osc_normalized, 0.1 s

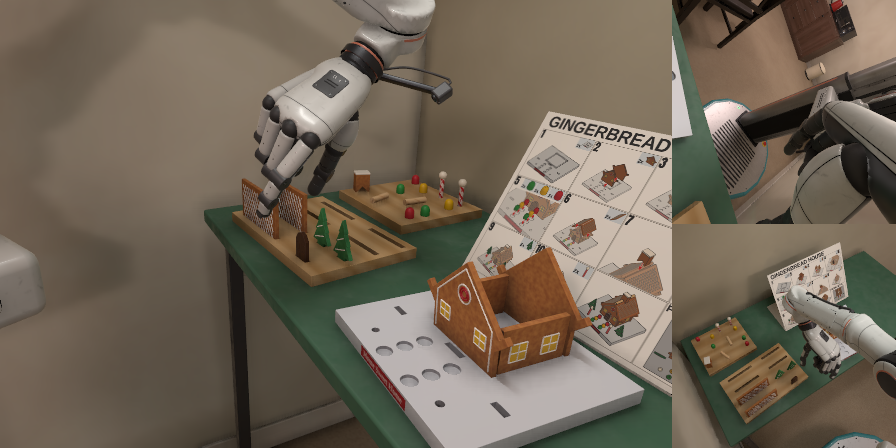R 493 -210 944, -5 40 -91, -100 -9 2, 67, tips 21 6 177, 21 126 178, 9 62 106, -14 57 94, -31 55 85. Base. Camera -33 -681 1181, 74 55 -37, 61 -80 3

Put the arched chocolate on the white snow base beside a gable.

[0.034, 0.021, -0.006, 0.013, -0.015, -0.154, 0.25, 0.000, 0.016, 0.000, 0.000, -0.013, 0.002, 0.000, 0.000, 0.000, 0.000, 0.000, 0.000, 0.000, 0.000, 0.000, 0.000, 0.000, 0.000]
